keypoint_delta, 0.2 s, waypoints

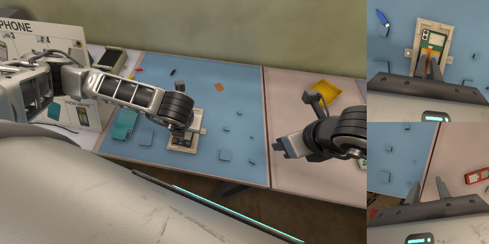R 275 408 168, 6 95 30, 94 -15 29, 40. L 2 466 252, 8 94 32, 97 0 -23, 13. Base. Head 22 60. Camera 501, 0 87 50, 100 0 0

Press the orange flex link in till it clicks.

R500500500 L501502502486500503511500497 B500500500 E499500
